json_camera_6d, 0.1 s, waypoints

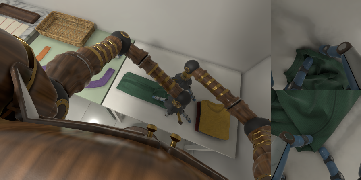R 316 2 979, -3 48 88, 60 -69 40, 29, tips 0 -24 178, 146 0 157, 0 24 178, -144 0 159. L 252 137 914, 4 34 94, -60 76 -25, 28, tips 0 24 179, 146 0 158, 0 -24 179, -144 0 159. Base. Camera 916, 0 -41 -91
{"right": {"position": [0.316, 0.002, 0.979], "rotation": [-0.798, -0.541, 0.263, 0.601, -0.692, 0.399], "gripper": 0.029, "thumb": [0.000, -0.024, 0.178], "index": [0.146, 0.000, 0.157], "middle": [0.000, 0.024, 0.178], "ring": [-0.144, 0.000, 0.159]}, "left": {"position": [0.252, 0.137, 0.914], "rotation": [0.800, 0.555, -0.229, -0.599, 0.761, -0.250], "gripper": 0.028, "thumb": [0.000, 0.024, 0.179], "index": [0.146, 0.000, 0.158], "middle": [0.000, -0.024, 0.179], "ring": [-0.144, 0.000, 0.159]}, "base": [0.000, 0.000, 0.000]}

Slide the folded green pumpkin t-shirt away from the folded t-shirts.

{"right": {"position": [0.315, 0.003, 0.983], "rotation": [-0.801, -0.539, 0.261, 0.598, -0.696, 0.399], "gripper": 0.023, "thumb": [0.000, -0.020, 0.179], "index": [0.146, 0.000, 0.158], "middle": [0.000, 0.020, 0.179], "ring": [-0.146, 0.000, 0.158]}, "left": {"position": [0.252, 0.137, 0.916], "rotation": [0.801, 0.553, -0.228, -0.597, 0.761, -0.255], "gripper": 0.021, "thumb": [0.000, 0.019, 0.179], "index": [0.145, 0.000, 0.158], "middle": [0.000, -0.019, 0.179], "ring": [-0.145, 0.000, 0.158]}, "base": [0.000, 0.000, 0.000]}
